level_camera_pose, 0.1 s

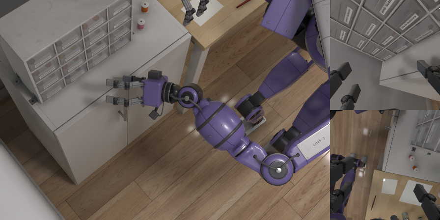R 130 1109 811, 0 100 0, -67 0 75, 128. L -52 1286 620, -94 24 24, 34 68 65, 128. Camera 2209, 8 92 38, 100 -8 0
R533777453500600500433500575128 L487822405406524524534568565128

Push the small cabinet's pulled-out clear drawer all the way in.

done
